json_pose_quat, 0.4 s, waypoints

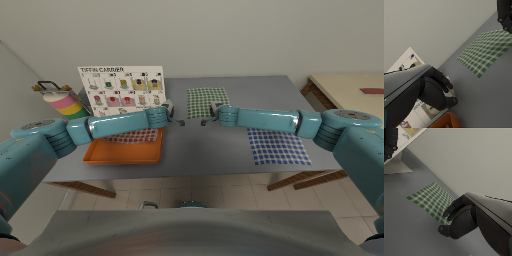R 558 -110 102, 21 0 -98, 98 2 21, 22, tips 15 28 124, 21 65 125, 4 65 125. L 553 109 102, 21 1 -98, -98 -2 -21, 22, tips 15 -29 125, 21 -65 125, 4 -65 126. Base. Head 0 55. Camera 127 -1 611, 57 0 -82, 0 -100 0
{"right": {"position": [0.558, -0.110, 0.102], "rotation": [0.074, 0.697, 0.709, 0.076], "gripper": 0.022, "thumb": [0.015, 0.028, 0.124], "index": [0.021, 0.065, 0.125], "middle": [0.004, 0.065, 0.125]}, "left": {"position": [0.553, 0.109, 0.102], "rotation": [0.076, -0.711, 0.695, -0.072], "gripper": 0.022, "thumb": [0.015, -0.029, 0.125], "index": [0.021, -0.065, 0.125], "middle": [0.004, -0.065, 0.126]}, "base": [0.000, 0.000, 0.000], "head": [0.001, 0.961]}

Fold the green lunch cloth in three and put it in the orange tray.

{"right": {"thumb": [0.015, 0.029, 0.124], "index": [0.022, 0.065, 0.125]}, "left": {"position": [0.553, 0.110, 0.102], "thumb": [0.015, -0.028, 0.125], "index": [0.021, -0.066, 0.125], "middle": [0.004, -0.066, 0.126]}, "base": [0.016, -0.087, 0.001], "head": [0.001, 0.960]}
